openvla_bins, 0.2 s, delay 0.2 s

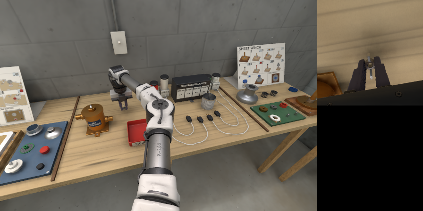R -204 12 834, 0 78 63, 95 -19 24, 17. Base. Head -18 39. Camera 575, 0 -77 -63

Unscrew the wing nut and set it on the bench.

128 130 130 128 128 128 0 128 128 128 128 128
